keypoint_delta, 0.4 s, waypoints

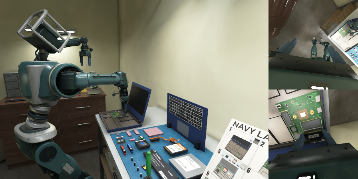R -88 451 1276, 0 100 1, -37 0 93, 62. L -436 84 1428, 0 100 0, 77 0 -64, 110. Base. Camera 490, 0 21 98, 100 1 0

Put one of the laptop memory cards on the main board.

R500514501494500510503501484 B500500500
